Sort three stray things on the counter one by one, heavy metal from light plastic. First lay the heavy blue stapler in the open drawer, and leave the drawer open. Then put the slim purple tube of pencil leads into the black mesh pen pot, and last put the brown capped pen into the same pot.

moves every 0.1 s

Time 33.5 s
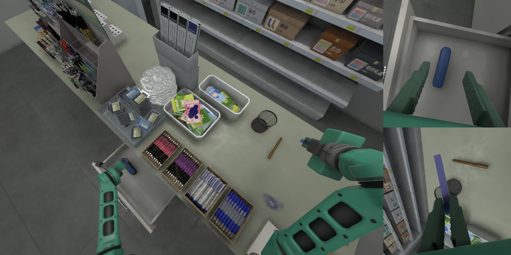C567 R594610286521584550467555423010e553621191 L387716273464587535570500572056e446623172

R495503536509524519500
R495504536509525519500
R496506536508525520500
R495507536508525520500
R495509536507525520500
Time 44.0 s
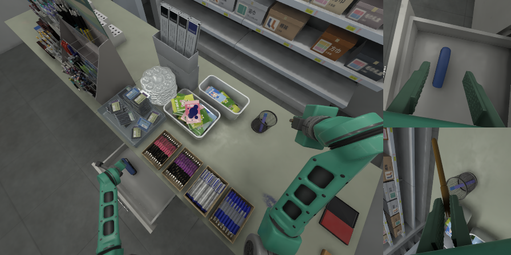C567 R591610305525581553483558420011e554621202 L387716273464587535569500572056e446623172

R495496520511523520500
R495499519511523520500
R495501519510523521500
R495502519510523521500
R495501519510523522500
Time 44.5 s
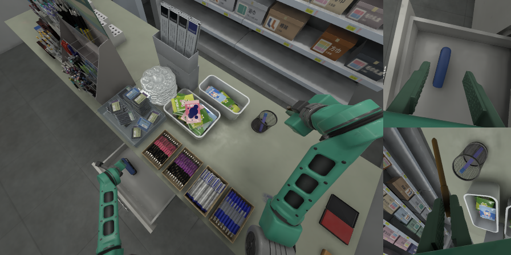C567 R588610314518579558435554447011e555620208 L387716273464587535569500572056e446623172

R494502519509523522500
R495502519508523522500
R495503519508522523500
R495503519508522523500
R495504518507521522500
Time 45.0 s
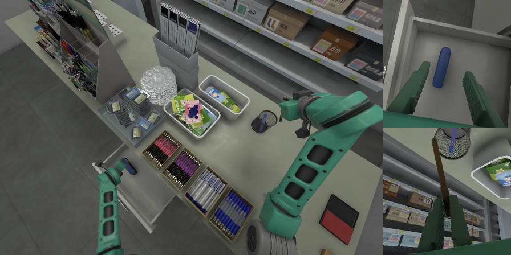C567 R585611324512577563405526485011e556619211 L387716273464587535569500572056e446623172

R495502515506518519500
R496503512504515517500
R497501509503511512500
R498502506502507508500
R499501503501503504500
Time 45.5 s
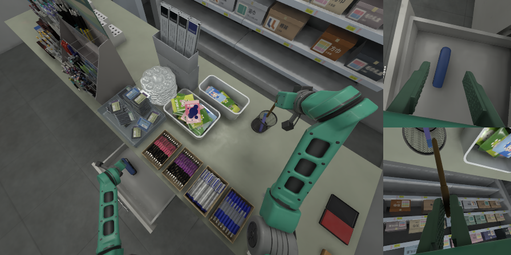C567 R583612330507575565400501509011e557619214 L387716273464587535569500572056e446623172

hold
R500500500
hold
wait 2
R500506500
R500515499
